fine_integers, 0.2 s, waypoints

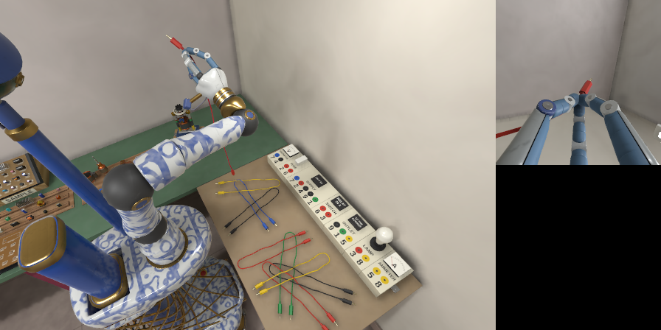R 378 191 734, -21 85 48, 38 -38 84, 0, tips 0 -6 147, 4 4 147, -7 6 148. Base. Camera 232 -505 1052, 24 60 -76, 88 -47 -10
37781,19089,73379,-291,-14100,-22945,0,0,-590,14728,402,406,14663,-680,572,14814,0,0,0

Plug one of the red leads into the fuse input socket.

37776,19089,73387,-287,-14101,-22947,0,0,423,14208,-644,-378,13970,638,-345,13978,8,8,2
